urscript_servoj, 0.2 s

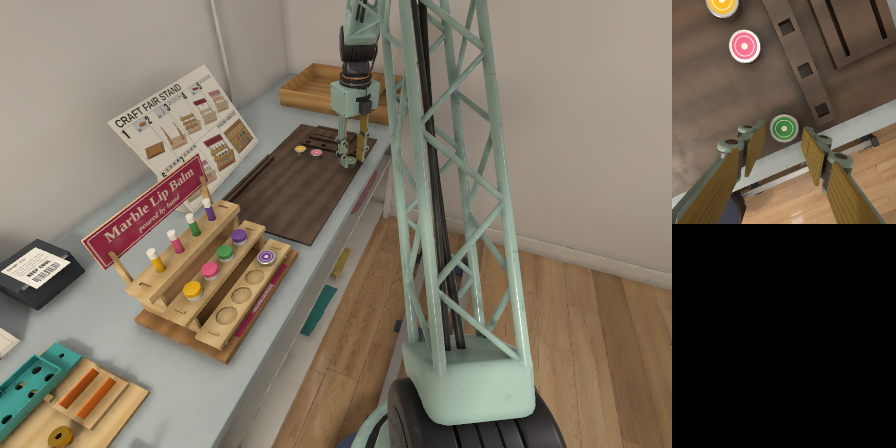R joints 32 44 89 0 47 -29, 751 -458 846, 0 0 -100, -6 -100 0, 54. Torso joints 10. Base. Head -38 44. Camera 45 160 1443, 57 -44 -70, -61 -79 0
servoj([0.5668, 0.7676, 1.5597, 0.0020, 0.8200, -0.5108])
rq_move(176)
set_torso([0.010])
set_base([0.000, 0.000, 0.0000])
set_head([-0.6613, 0.7688])

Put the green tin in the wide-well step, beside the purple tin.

servoj([0.5667, 0.7677, 1.5640, 0.0023, 0.8126, -0.5109])
set_base([0.000, 0.000, 0.0002])
